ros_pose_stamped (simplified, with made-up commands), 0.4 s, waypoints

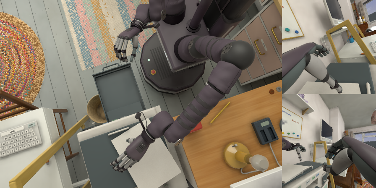R 429 157 372, 40 82 -42, 69 4 72, 20, tips 16 24 138, 20 57 139, 4 60 139, -12 63 136, -27 66 121. L 597 545 338, 63 9 -77, -63 -52 -57, 114, tips 15 24 137, 21 -109 141, 4 -109 140, -13 -110 136, -28 -111 118. Camera 470 458 1201, -5 -15 -99, -94 33 0
right_pose: {position: {x: 0.4289, y: 0.1573, z: 0.3723}, orientation: {x: -0.442, y: -0.718, z: -0.535, w: 0.054}}
right_gripper: {position: 0.0198}
right_thumb: {thumb_x: 0.0159, thumb_y: 0.0239, thumb_z: 0.1380}
right_index: {index_x: 0.0204, index_y: 0.0571, index_z: 0.1389}
right_middle: {middle_x: 0.0041, middle_y: 0.0602, middle_z: 0.1393}
right_ring: {ring_x: -0.0125, ring_y: 0.0631, ring_z: 0.1360}
right_little: {little_x: -0.0273, little_y: 0.0657, little_z: 0.1208}
left_pose: {position: {x: 0.5974, y: 0.5451, z: 0.3379}, orientation: {x: -0.829, y: 0.447, z: -0.271, w: 0.199}}
left_gripper: {position: 0.1142}
left_thumb: {thumb_x: 0.0151, thumb_y: 0.0244, thumb_z: 0.1374}
left_index: {index_x: 0.0210, index_y: -0.1093, index_z: 0.1406}
left_middle: {middle_x: 0.0040, middle_y: -0.1093, middle_z: 0.1405}
left_ring: {ring_x: -0.0125, ring_y: -0.1100, ring_z: 0.1359}
left_little: {little_x: -0.0281, little_y: -0.1111, little_z: 0.1181}

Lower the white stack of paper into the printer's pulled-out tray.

right_pose: {position: {x: 0.4044, y: 0.2407, z: 0.3271}, orientation: {x: -0.288, y: -0.807, z: -0.515, w: -0.004}}
right_gripper: {position: 0.0258}
right_thumb: {thumb_x: 0.0149, thumb_y: 0.0219, thumb_z: 0.1400}
right_index: {index_x: 0.0214, index_y: 0.0621, index_z: 0.1409}
right_middle: {middle_x: 0.0041, middle_y: 0.0622, middle_z: 0.1403}
right_ring: {ring_x: -0.0125, ring_y: 0.0630, ring_z: 0.1361}
right_little: {little_x: -0.0273, little_y: 0.0655, little_z: 0.1208}
left_pose: {position: {x: 0.6989, y: 0.5469, z: 0.3048}, orientation: {x: -0.790, y: 0.538, z: -0.185, w: 0.231}}
